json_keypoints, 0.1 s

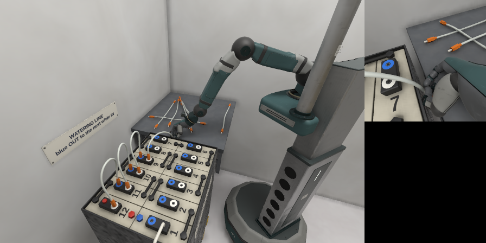R 338 582 845, -33 61 -72, 94 11 -33, 0, tips 11 43 103, 18 58 108, 6 43 74. Base. Camera -410 857 1479, 77 -35 -54, -42 -91 -1
{"arm": {"points": [377.9, 508.6, 931.7, 329.1, 580.9, 848.7, 347.8, 583.2, 842.1], "thumb": [11.2, 42.9, 102.6], "index": [18.4, 58.5, 107.9], "middle": [6.0, 43.3, 74.1]}, "base": [0.0, 0.0, 0.000]}

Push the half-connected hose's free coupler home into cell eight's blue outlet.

{"arm": {"points": [377.6, 512.8, 923.2, 328.6, 585.3, 840.4, 347.6, 587.3, 833.4], "thumb": [17.3, 42.5, 106.5], "index": [18.4, 53.4, 107.9], "middle": [6.5, 43.8, 74.1]}, "base": [-0.1, 0.0, 0.000]}
